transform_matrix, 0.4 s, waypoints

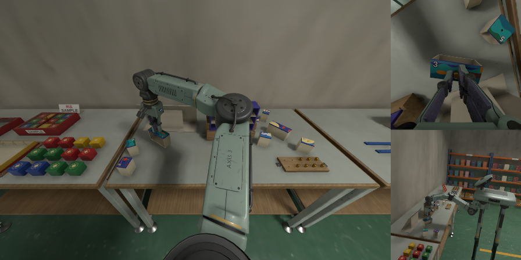R 718 309 147, 4 1 -100, 27 96 2, 11. Base. Head 11 39. Camera 240 17 559, 76 15 -63, 20 -98 0
matrix: -0.961 0.273 0.043 0.718 0.273 0.962 0.008 0.309 -0.039 0.019 -0.999 0.147; gripper: 0.011
base: 0.000 0.000 0.000
head: 0.197 0.679

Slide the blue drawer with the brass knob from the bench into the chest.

matrix: -0.860 -0.471 0.197 0.712 -0.463 0.882 0.087 0.255 -0.215 -0.016 -0.976 0.151; gripper: 0.000
